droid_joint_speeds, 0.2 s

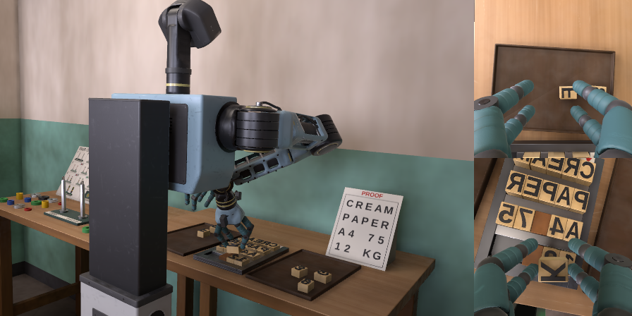R joints 89 10 -125 133 -136 81 30, 286 -28 78, 42 2 -91, 24 -97 8, 36, tips 19 -26 131, 19 26 131, -19 27 131, -19 -26 131. L joints 95 45 -113 120 -103 93 75, 387 227 136, 1 38 -93, 100 -1 0, 46, tips 19 31 131, 19 -31 131, -19 -32 131, -19 32 131. Torso joints 787. Base. Camera -718 -772 484, 79 60 -12, 60 -80 4

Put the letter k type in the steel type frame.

[0.42, -0.11, -0.25, -0.06, -0.26, -1.15, -1.59, 0.68, 0.000, 0.000, 0.000, 0.000, 0.000, 0.000, 0.000, -0.005, -0.001, 0.000, 0.000, 0.000, 0.00, 0.00, 0.00, 0.00, 0.00, 0.00, 0.00, 0.58, 0.000, 0.000, 0.000, 0.000, 0.000, 0.000, 0.000, 0.000, 0.000, 0.000, 0.000, 0.000, -0.002, 0.000, 0.000, 0.00]
